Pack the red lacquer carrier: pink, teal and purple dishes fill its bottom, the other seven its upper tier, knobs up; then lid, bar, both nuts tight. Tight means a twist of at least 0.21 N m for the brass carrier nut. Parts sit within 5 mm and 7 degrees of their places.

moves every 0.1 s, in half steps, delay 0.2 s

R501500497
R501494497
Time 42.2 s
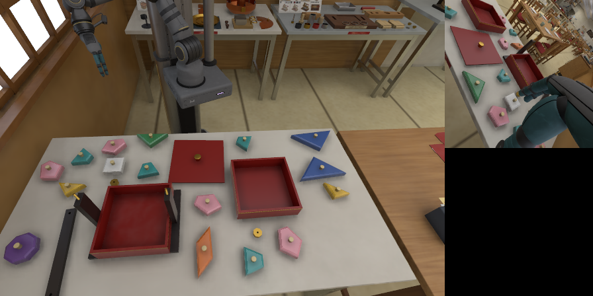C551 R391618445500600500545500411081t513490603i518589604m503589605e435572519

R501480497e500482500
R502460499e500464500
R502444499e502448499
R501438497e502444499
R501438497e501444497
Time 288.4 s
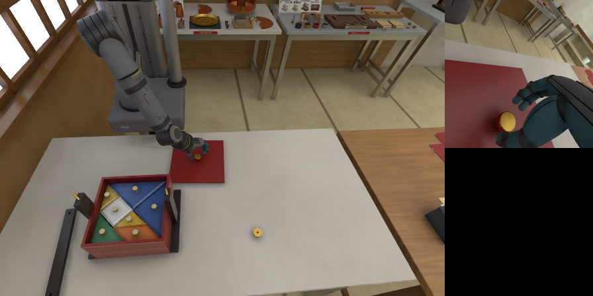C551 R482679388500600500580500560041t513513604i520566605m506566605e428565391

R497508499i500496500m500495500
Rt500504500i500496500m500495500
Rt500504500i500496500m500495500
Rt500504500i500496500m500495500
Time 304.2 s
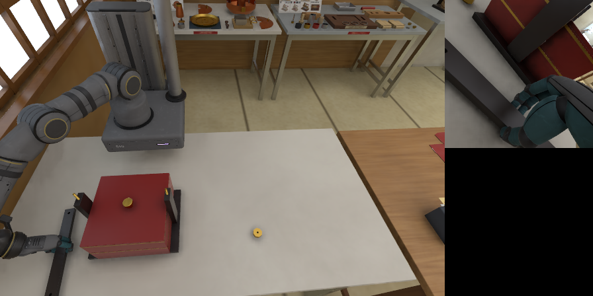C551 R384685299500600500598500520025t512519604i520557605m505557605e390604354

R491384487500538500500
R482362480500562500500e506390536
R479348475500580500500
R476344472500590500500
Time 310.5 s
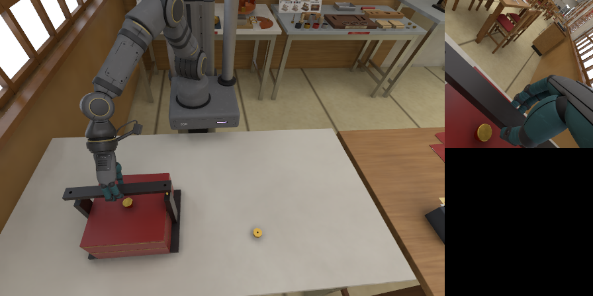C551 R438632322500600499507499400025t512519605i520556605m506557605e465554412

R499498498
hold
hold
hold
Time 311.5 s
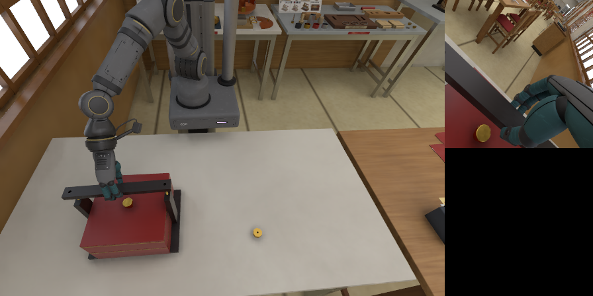C551 R438631322501600499507499400025t512519605i520556605m506557605e465554413

hold
R500500500500502500500
R498504501500506500500
R498506501
R500510500
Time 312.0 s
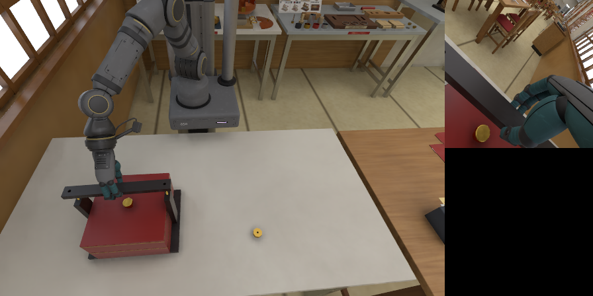C551 R438631322500600499506499400025t512519605i520556605m506557605e465554413

R500512500
R500512500
R500512500
R500512500
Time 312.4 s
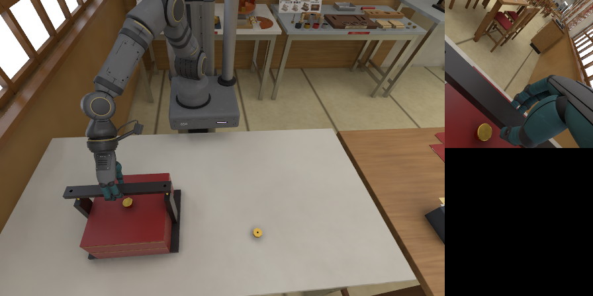C551 R438632322500600499505499400025t512519605i520556605m506557605e465554412

R500514500t503516496
R500514500
R500512500
R500512500
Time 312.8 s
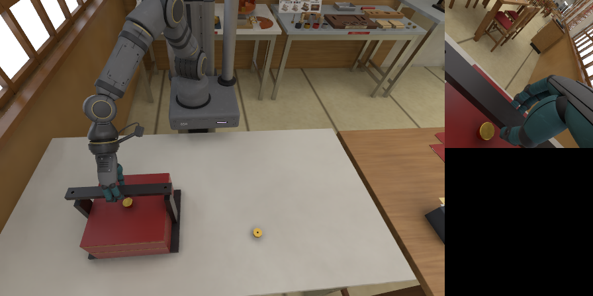C551 R438634322500600499505499400025t513519605i520556605m506557605e465554412

R500512500
R500512500
R500512500
R500512500
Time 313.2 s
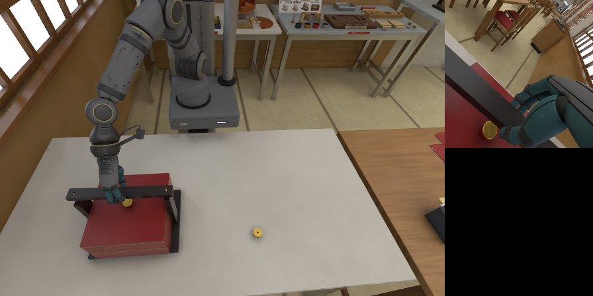C551 R438637322500600499505499400025t513519605i520556605m506557605e464555411

R500514500
R500512500
R500508500
R499504498
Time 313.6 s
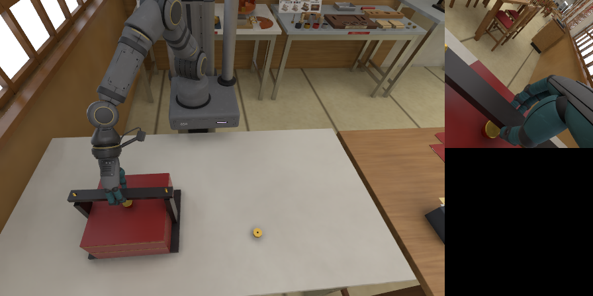C551 R438639322500600499505499400025t513519605i520556605m506557605e463555410

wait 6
R497502499
hold
hold
hold
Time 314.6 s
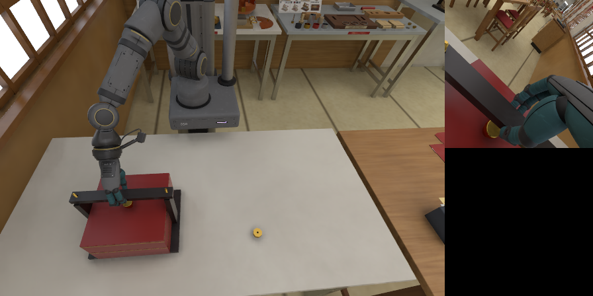C551 R438640322500600499505499400025t513519605i520556605m506557605e463555410

R500502500500502500500t501508498i499496499m500497499
R500500500t499500500i500499500m500499500
Rt500499500i500501500m500501500
Rt500499500i500502500m500502500
Rt500498500i500502500m500502500
R500494500t500497500i500503500m500503500
R504476498t500492500i500509500m500508500
R512460493500496500500t500492500i500510500m500510500
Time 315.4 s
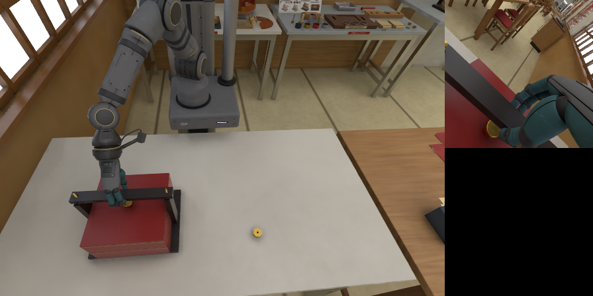C551 R438640322500600499504499400030t513517605i521559606m506560605e463555410

R546458479501482502500
R584466463500466500500t500498500
R623484451500450500500
R647502447500440500500
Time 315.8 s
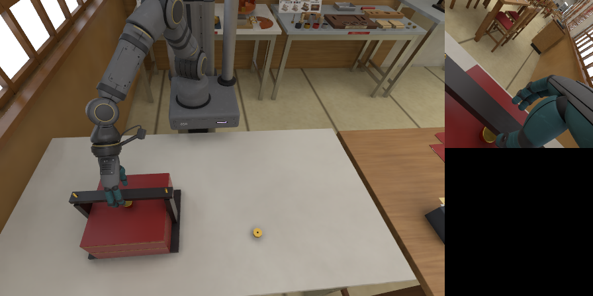C551 R440635321500600499507499400047t512509605i521568606m506569605e465554411

R659524454500436500500
R661546464500434500500
R659566479500434500500
R654580490500434500500
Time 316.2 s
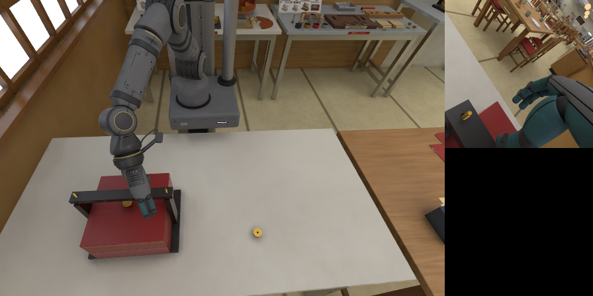C551 R462634313500600499537499407048t512509605i521569606m506570605e467557406

R652588499500436500500
R648592503499436498500
R648596508499436498500
R646596509499436498500
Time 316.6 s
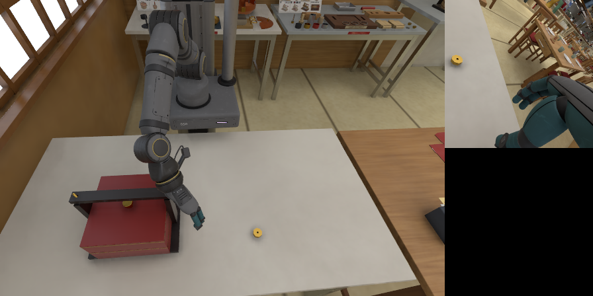C551 R491648310499600500572500430048t512509605i521569606m506570605e470567395

R647596510500436500500
R643594511500438500500e561602444
R633588509500444500500e565608453
R615580510500450500500e565608464
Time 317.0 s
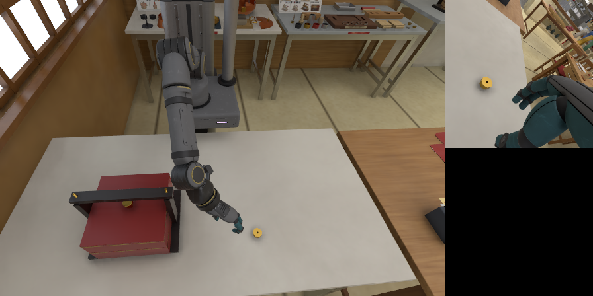C551 R515664312500600500592500461048t512509605i521569606m506570605e477581385

R589562508499462498500
R563544507499472498500
R536524503499484498500
hold
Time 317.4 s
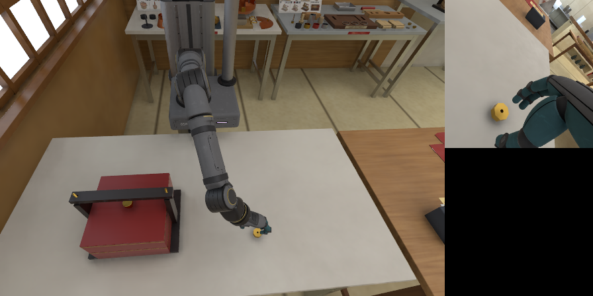C551 R534677313500600500599500488048t512509605i521569606m506570605e486597380

hold
hold
hold
hold
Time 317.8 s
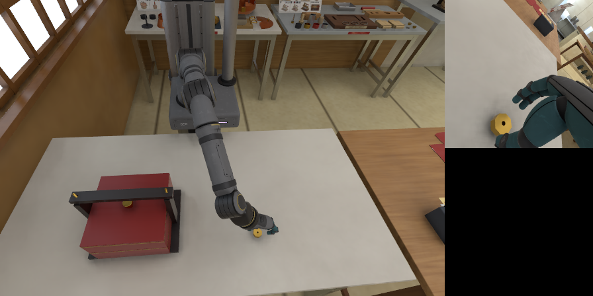C551 R537679313500600500600500493048t512509605i521569606m506570605e487600379

hold
hold
hold
R498496501
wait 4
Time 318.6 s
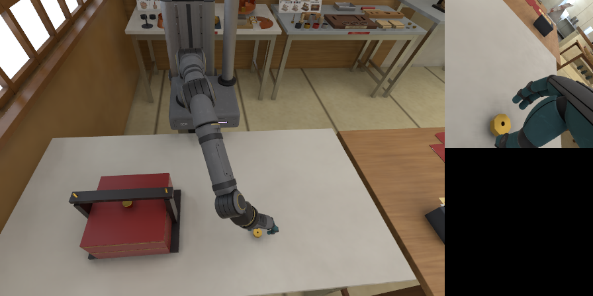C551 R537679313500600500600500493048t512509605i521569606m506570605e487600380

R497520499500510500500t500506500i499496500m499495500
R497538499500520500500
R497544499500520500500i500495500m500495500
R499534498t500504500i500495500m500495500
Rt500504500i500494500m500495500
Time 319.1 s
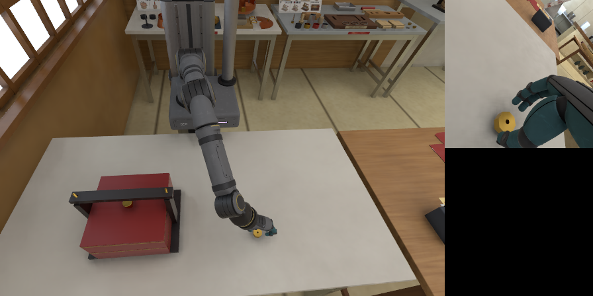C551 R537683313500600500599500485039t512514605i520566606m505565605e487600379

R499508498t500504500i500494500m500495500
Rt500505500i500494500m500495500
Rt500505500i500494500m500495500
Rt500505500i500493500m500495500
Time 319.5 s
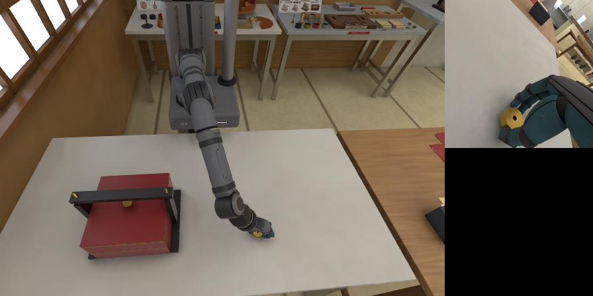C551 R537686313500600500599500483029t513518605i520559606m505560605e487602379

Rt500500499i500498500m500495500
Rt500505499i499496499m500498499
Rt501513497i499494498m500497498
R498494501t502519495i499492497m500495497
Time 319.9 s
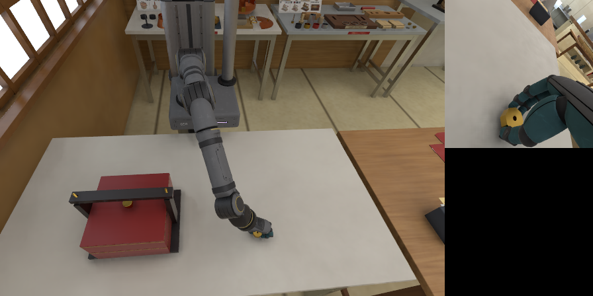C551 R537686313500600500599500483025t512518605i520555606m505556606e487602379

R498486501t502519495i499492497m500494497
R498466501i499490497m500492497
R496446500
R481430503500496500500
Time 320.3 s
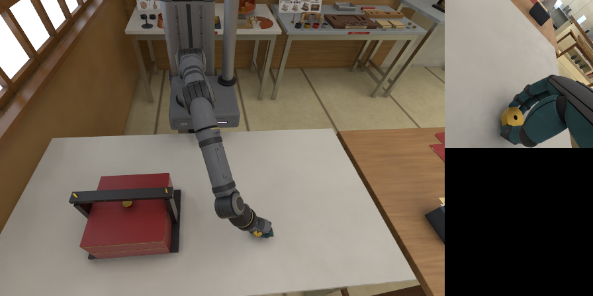C551 R537684313500600500599500483022t512521604i521555605m505556605e487600379

R462420505500490500500
R431410511500482500500
R404400516500474500500
R384394521500470500500
